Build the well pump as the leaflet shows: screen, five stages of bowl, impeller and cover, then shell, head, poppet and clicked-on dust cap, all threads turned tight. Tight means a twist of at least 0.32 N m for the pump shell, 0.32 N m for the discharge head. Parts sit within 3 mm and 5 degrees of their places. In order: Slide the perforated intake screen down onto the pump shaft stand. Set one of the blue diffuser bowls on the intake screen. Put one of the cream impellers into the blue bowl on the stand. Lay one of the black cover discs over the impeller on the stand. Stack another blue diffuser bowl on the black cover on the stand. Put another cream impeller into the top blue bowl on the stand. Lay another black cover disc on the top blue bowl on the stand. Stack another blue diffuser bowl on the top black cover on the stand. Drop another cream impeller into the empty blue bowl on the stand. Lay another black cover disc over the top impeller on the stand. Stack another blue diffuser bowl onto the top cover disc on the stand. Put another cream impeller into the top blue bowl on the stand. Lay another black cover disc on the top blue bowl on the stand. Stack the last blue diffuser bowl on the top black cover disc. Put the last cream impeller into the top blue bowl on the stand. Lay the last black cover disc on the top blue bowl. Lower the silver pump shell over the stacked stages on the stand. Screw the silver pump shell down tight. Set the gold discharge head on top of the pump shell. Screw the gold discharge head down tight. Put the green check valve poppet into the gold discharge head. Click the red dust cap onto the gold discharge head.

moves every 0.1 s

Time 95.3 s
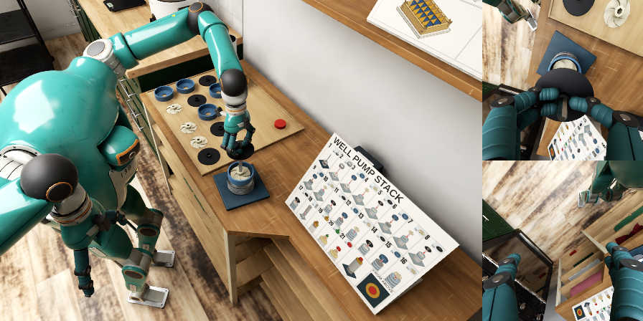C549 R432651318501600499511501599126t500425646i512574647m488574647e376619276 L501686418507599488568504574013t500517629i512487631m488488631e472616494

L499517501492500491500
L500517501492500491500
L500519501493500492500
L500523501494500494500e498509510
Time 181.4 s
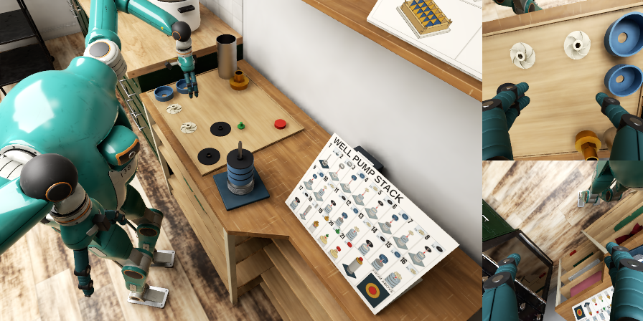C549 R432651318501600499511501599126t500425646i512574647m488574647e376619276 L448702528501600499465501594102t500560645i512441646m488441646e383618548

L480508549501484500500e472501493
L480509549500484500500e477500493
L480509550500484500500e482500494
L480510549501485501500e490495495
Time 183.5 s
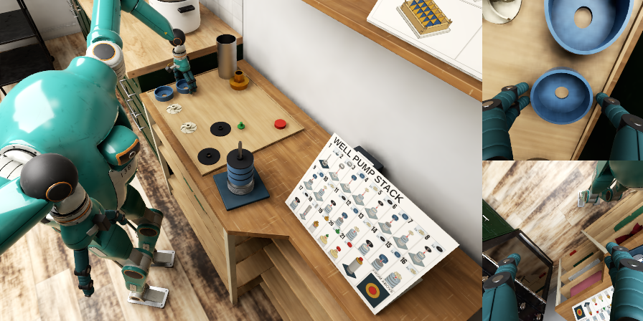C549 R432651318501600499511501599126t500425646i512574647m488574647e376619276 L436727564500600500432500574103t500560645i512441646m488441646e387615548

hold
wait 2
Lt500489500i500509500m500510500
Lt500485500i500513500m500513500
Lt500487500i500513500m500513500
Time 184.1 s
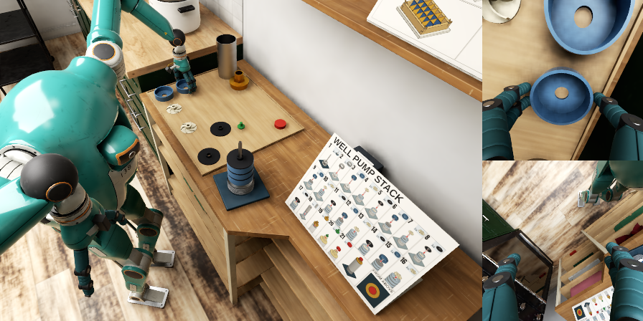C549 R432651318501600499511501599126t500425646i512574647m488574647e376619276 L436727564500600500433500574094t500555645i512445646m488445646e387615548

Lt500494500i500506500m500506500
Lt500506500i500501500m500503500
Lt500500501i500505501m500506501
Lt500493501i500509501m500510501
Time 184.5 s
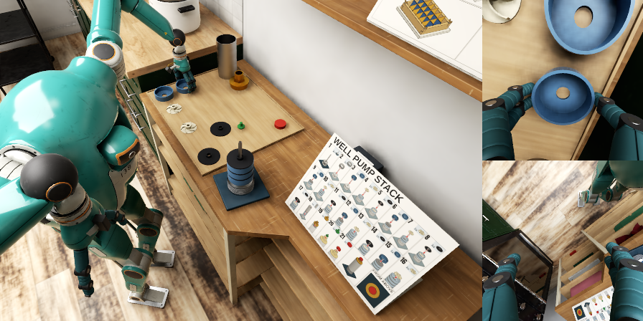C549 R432651318501600499511501599126t500425646i512574647m488574647e376619276 L436727564500600500433500574084t500552646i512451646m488451646e387615548

Lt500488500i500510500
L500498500t500484499i500512499m500511499
L500494500
L500485500i500512499m500512499
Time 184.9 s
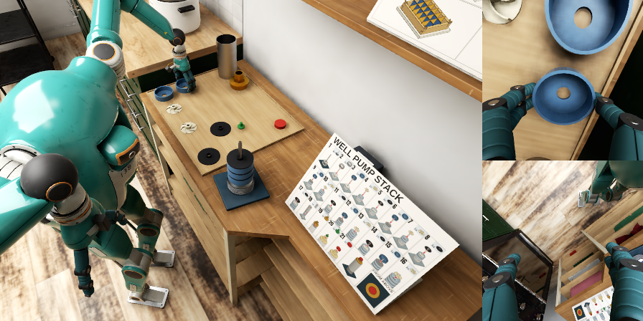C549 R432651318501600499511501599126t500425646i512574647m488574647e376619276 L436726564500600500433500574080t500551646i512454647m488454647e386615548

L499476500
L502470493500502500500t500486500
L509467479500506500500e483495494
L515469467500511500500e489497496
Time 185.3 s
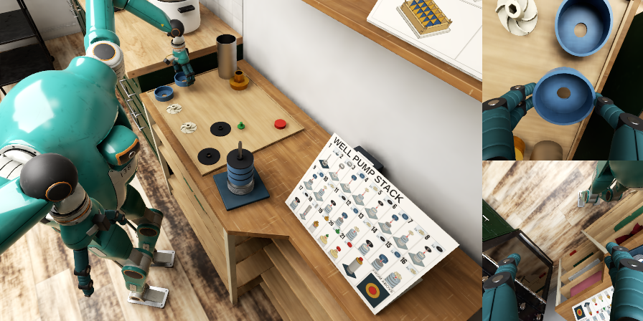C549 R432651318501600499511501599126t500425646i512574647m488574647e376619276 L438714560500600500436500576080t500551646i512455647m488454646e379612546

L520475457500514500500e498498498
L522480452500516500500e506500501
L522482451500516500500e512502503
L522481452499516500500e516502505
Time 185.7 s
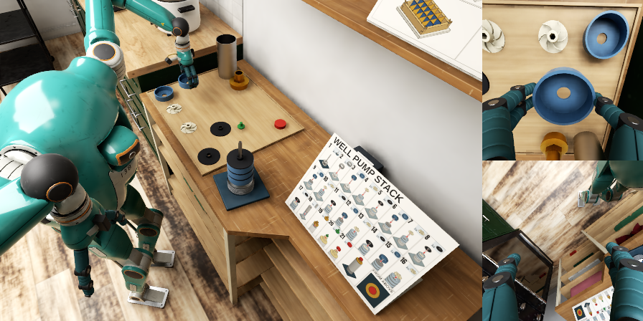C549 R432651318501600499511501599126t500425646i512574647m488574647e376619276 L446704541500600501454500589080t500551646i512455647m488454646e380612546

L522482452499516500500e522502505
L523482451499516500500e527504506
L522482451500516500500e533506505
L522481451500516500500e536505505
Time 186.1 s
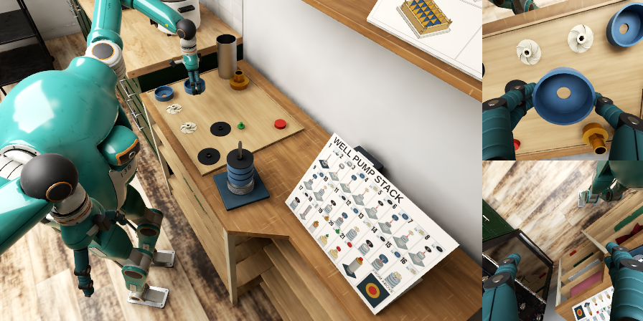C549 R432651318501600499511501599126t500425646i512574647m488574647e376619276 L456697520500600500477500597080t500551646i512455647m488454646e391613548

L522482452500516500500e541505503
L522481452499516500500
L522482451499516500500
L523482451500516500500
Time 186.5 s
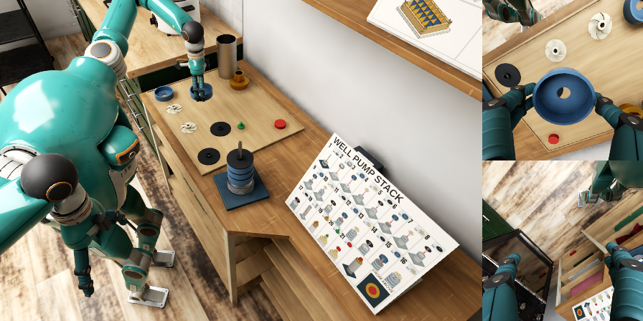C549 R432651318501600499511501599126t500425646i512574647m488574647e376619276 L465689499500600500501500600080t500551646i512455647m488454646e410615548

L522482452500516500500
L522481452499516500500
L522481452499516500500
L522482452500516500500
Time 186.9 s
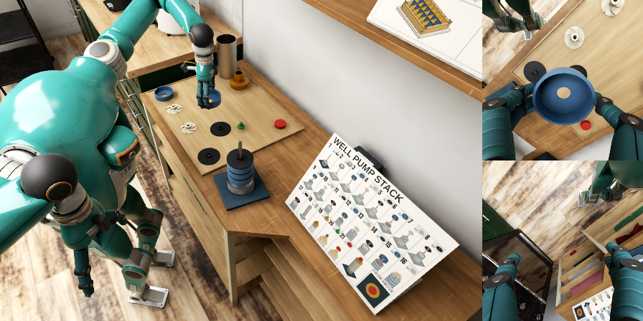C549 R432651318501600499511501599126t500425646i512574647m488574647e376619276 L473682481500600500521500598080t500551646i512455647m488454646e433616540

L522482451500516500500e548494468
L521482451500516500500
L521481452500516500500
L522482452500515500500
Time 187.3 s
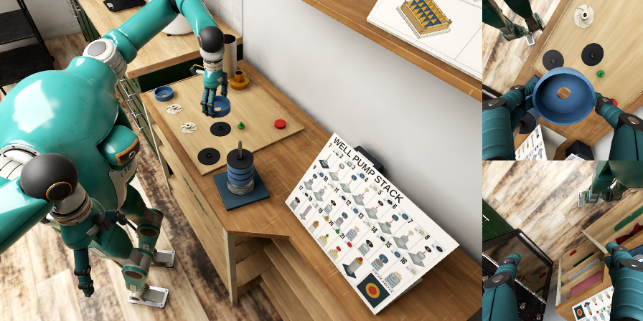C549 R432651318501600499511501599126t500425646i512574647m488574647e376619276 L482674459500600501544500590080t500551646i512455647m488454646e453613525

L522482452499515499500
L522484451499514499500
L522489451500511500500
L522493451500508500500e523496452
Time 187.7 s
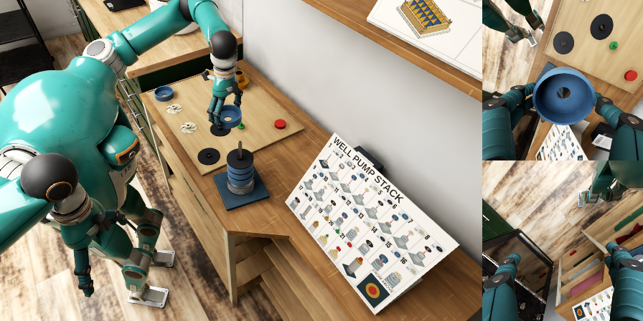C549 R432651318501600499511501599126t500425646i512574647m488574647e376619276 L492666436499600500563500577080t500551646i512455647m488454646e466612505

L521497455500505499500
L517499463500503499500
L512501474
L507501485
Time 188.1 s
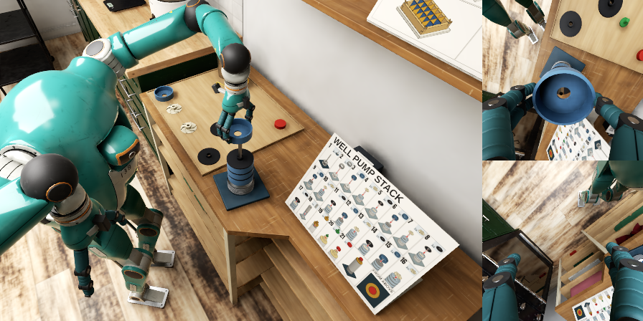C549 R432651318501600499511501599126t500425646i512574647m488574647e376619276 L499666419500600501568500574080t500551646i512455647m488454646e472612488

L504501494
hold
L500500500
hold
hold
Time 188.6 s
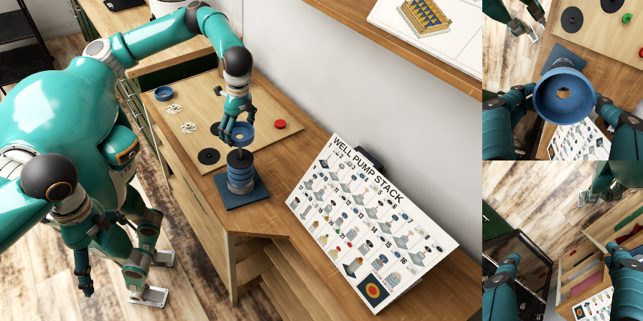C549 R432651318501600499511501599126t500425646i512574647m488574647e376619276 L500666418500600500567500574080t500551646i512455647m488454646e472612486

hold
L500506500499500500500
L500514500
L500526501499500500500
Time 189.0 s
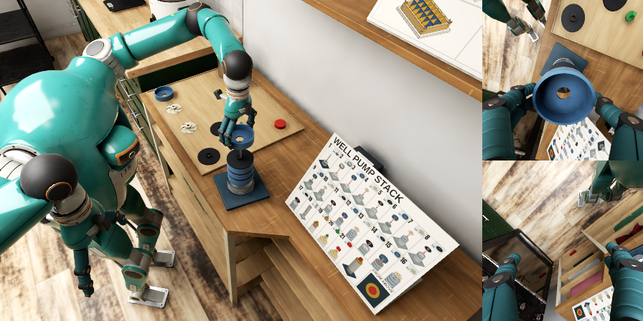C549 R432651318501600499511501599126t500425646i512574647m488574647e376619276 L500670418500600499567501574080t500551646i512455647m488454646e472614487

L500534500
L499536501
L499533500
L500524500
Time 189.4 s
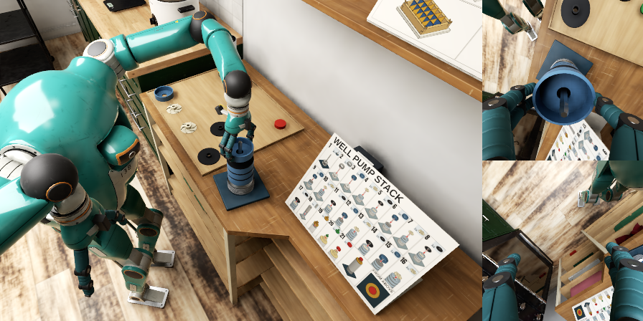C549 R432651318501600499511501599126t500425646i512574647m488574647e376619276 L500685418500600499567501574080t500551646i512455647m488454646e474621488

L500516500
L500511500
L500509500
hold
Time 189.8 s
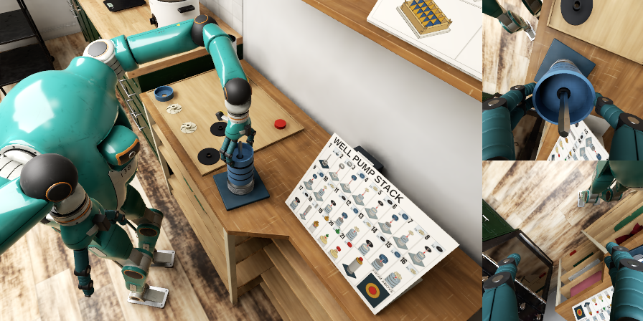C549 R432651318501600499511501599126t500425646i512574647m488574647e376619276 L500689418500600499567501574080t500551646i512455647m488454646e475623488

L500501500
hold
hold
L500500500
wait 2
Lt500493500i500506500m500506500
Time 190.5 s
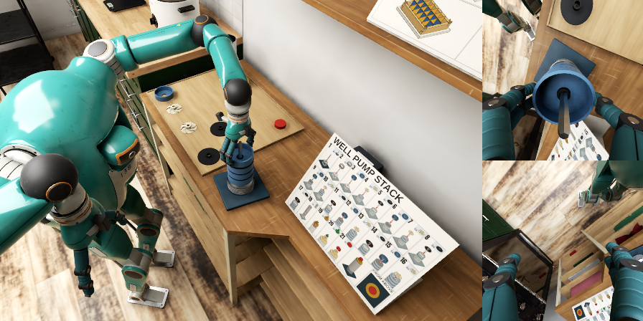C549 R432651318501600499511501599126t500425646i512574647m488574647e376619276 L500689418500600499567501574080t500551646i512455647m488454646e475624488

Lt500501500i500500501m500500501
Lt500501500i500498500m500498500
L500500500t500502500i500497500m500497500
Lt500503500i500496500m500496500
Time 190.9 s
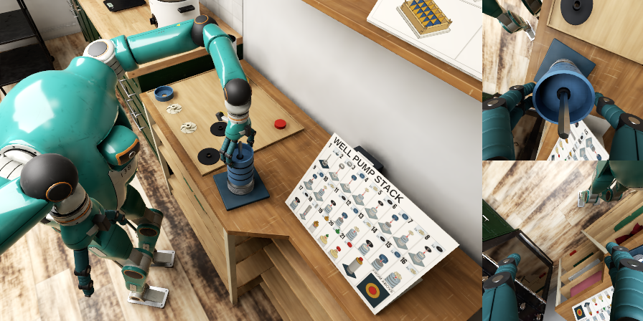C549 R432651318501600499511501599126t500425646i512574647m488574647e376619276 L500689418500600499567501574085t500554646i512452647m488451647e475624488

Lt500507500i500492500m500492500
Lt500504500
hold
Lt500499500
hold
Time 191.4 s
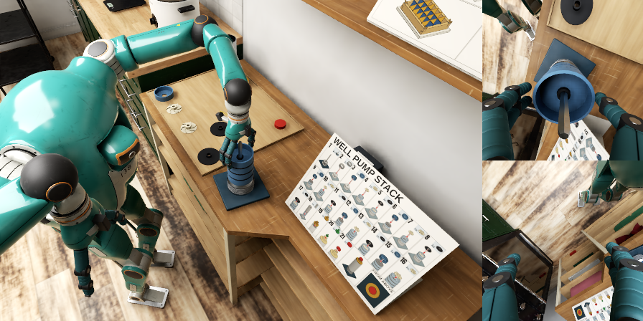C549 R432651318501600499511501599126t500425646i512574647m488574647e376619276 L500689418500600499567501574096t500557646i512445647m488444647e475624488

L500497500
L499492500
L500487500
L500484500
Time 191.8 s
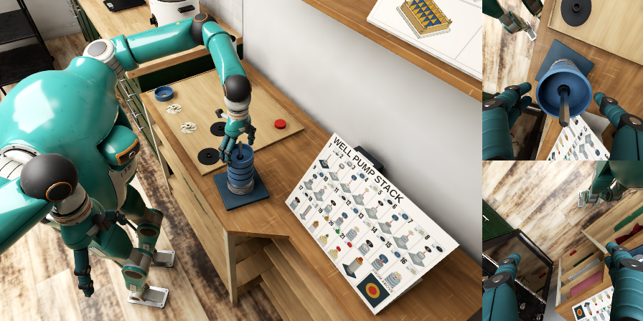C549 R432651318501600499511501599126t500425646i512574647m488574647e376619276 L500686418500600499567501574096t500557646i512445647m488444647e474622488

L500486500
L500493500
L500498500
L500499500
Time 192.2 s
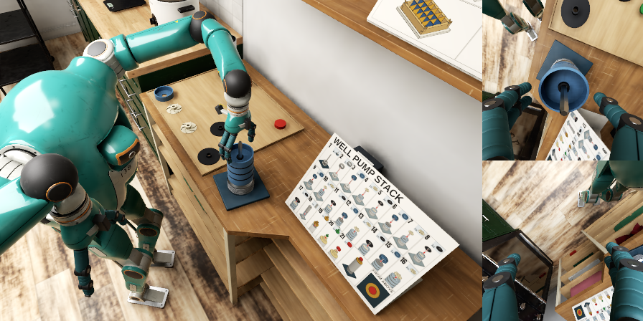C549 R432651318501600499511501599126t500425646i512574647m488574647e376619276 L500683418500600499567501574096t500557646i512445647m488444647e474621488

hold
hold
hold
L495499504t500491500i500507500m500508500
L488498510t500487499i500511500m500512500
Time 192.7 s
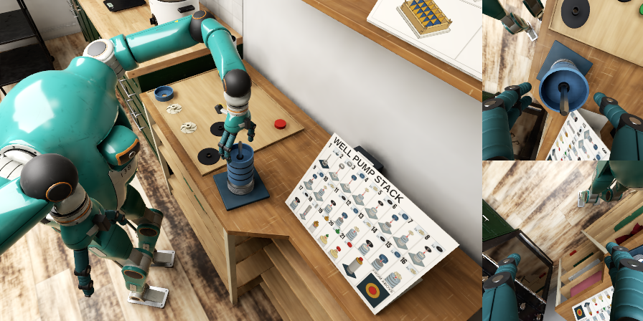C549 R432651318501600499511501599126t500425646i512574647m488574647e376619276 L500683418500600499567501574096t500557646i512445647m488444647e474620489

L479496520i500511499m500512499
L470495528t500493498i500511493m500512493
L466498535500501500500t500496498i500511488m500512487
L465503540499503500500t500496496i500512485m500512485e478494543
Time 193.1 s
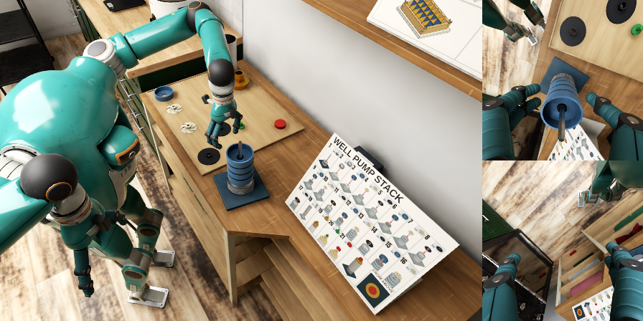C549 R432651318501600499511501599126t500425646i512574647m488574647e376619276 L488681430501600499568501573065t500544644i512461641m488462641e469618503

L468508542499504500500t500494493i500511490m500510490
L470512543499505500500t500490488i500509494m500508495
L472513543499506500500t500489489i500503498m500503499
L472514544499506500500t500492492i500503499m500503499
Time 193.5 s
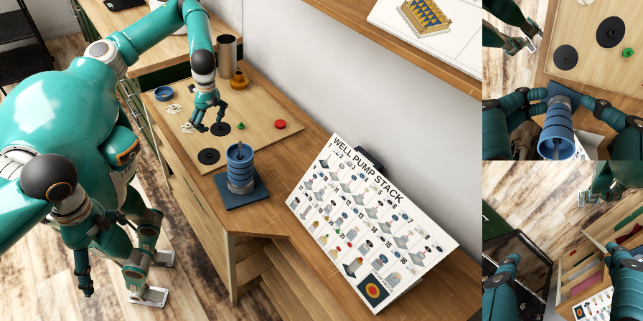C549 R432651318501600499511501599126t500425646i512574647m488574647e376619276 L475685448501600496573501568044t500533633i512473631m488472631e457618522

L473514544499506500500t500495497i500502500m500502500
L474513541499505500500t500499502i500501500m500501500
L482510528499503500500t500504505i500503499m500503499
L491505514499502500500t500502500i500501500m500501500
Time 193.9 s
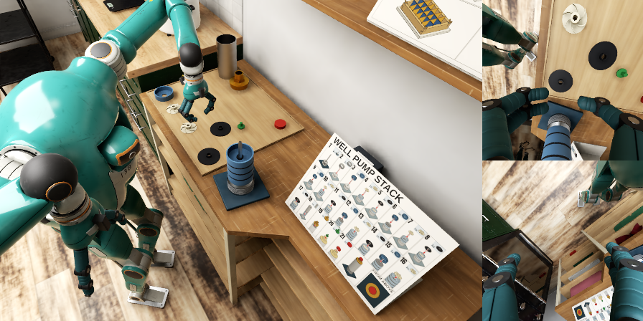C549 R432651318501600499511501599126t500425646i512574647m488574647e376619276 L465690465502600494578502563039t500530632i512474630m488474630e440619537

L495503508t500497497
L496502507500501500500t500495497
L496502507
L495502507500501500500
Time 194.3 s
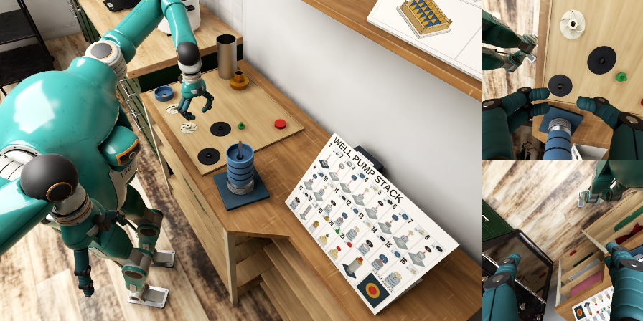C549 R432651318501600499511501599126t500425646i512574647m488574647e376619276 L463691468502600494579503562036t500527630i512475630m488475630e435619540

L495503507
L496503508500501500500
L496502507
Re500499500 L496502506500501500500e491507506
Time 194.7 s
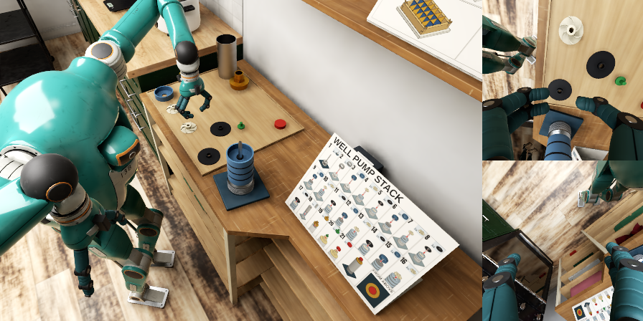C549 R432651318501600499511501599126t500425646i512574647m488574647e376619276 L461693471502600493580503561035t500527630i512475630m488475630e431619542

L496503506499501500500e492515508
L496503508500501500500e490518510
Re500500500 L495503508500501500500e490519508
L495502508500501500500e489521509
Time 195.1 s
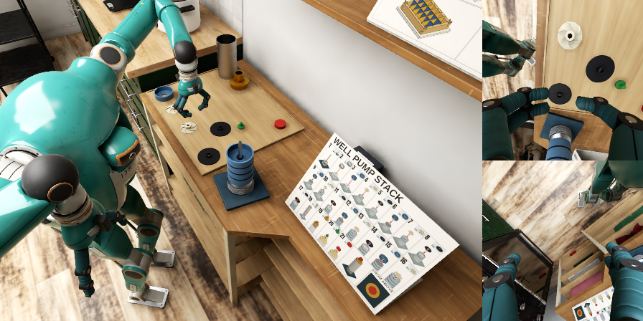C549 R432651318500600499511501599126t500425646i512574647m488574647e377620276 L459694474501600493581503559035t500527630i512475630m488475630e427626545

L495501508e488520509
L494504508500501500500e489521508
L495503508e488517507
L495503508500502500500e489521506
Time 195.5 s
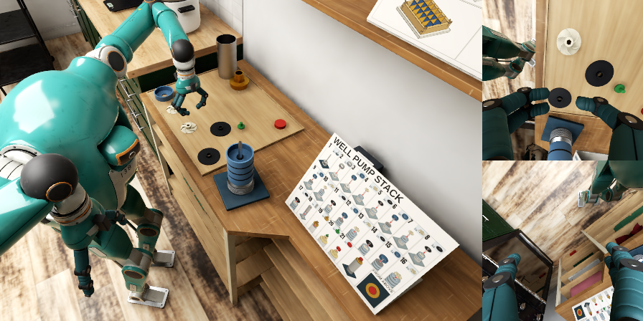C549 R432651318501600499511501599126t500425646i512574647m488574647e376619276 L457695477502600493581503558035t500527630i512475630m488475630e422634548

L495503507e491529506
L495503509499501500500e488533505
L495502511e482500505
L495501511e480459502
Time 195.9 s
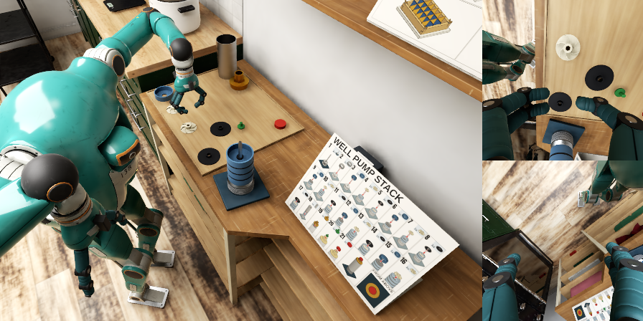C549 R432651318501600499511501599126t500425646i512574647m488574647e376619276 L455696481501600491582504556035t500527630i512475630m488475630e417642551

Re500499500 L495503508e484445497
L494504508500502500500e484474500
L493505509e483506505
L493503513499502499500e477517507
